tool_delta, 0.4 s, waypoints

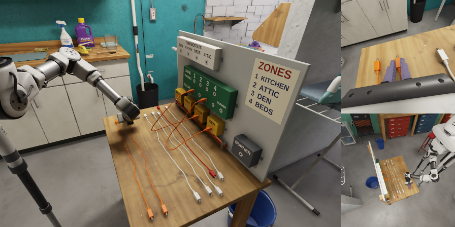R -250 569 876, -31 63 71, 92 0 40, 13. Base. Camera 585, 0 52 85, 100 0 0

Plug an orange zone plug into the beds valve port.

R512499489500500500487 B500500500
